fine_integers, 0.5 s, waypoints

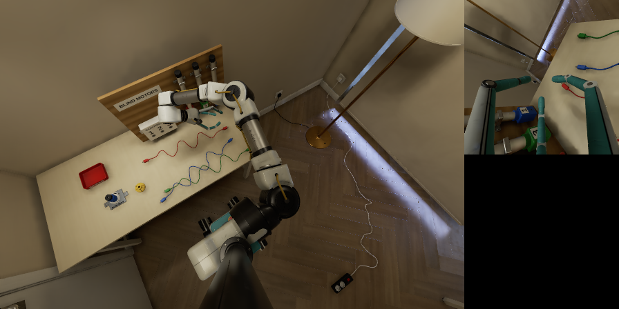R 570 -286 167, -13 -81 -58, 9 57 -82, 53, tips 0 -33 200, 28 16 200, -29 16 200. Camera 57 -37 1052, 30 -20 -93, -56 -83 0
56992,-28602,16741,-2064,-27197,14085,5330,0,-3313,19957,2835,1638,19958,-2897,1636,19958

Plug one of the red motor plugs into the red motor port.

56951,-28571,4254,-1999,-27132,14104,5348,0,-3295,19982,2866,1652,19964,-2926,1644,19963
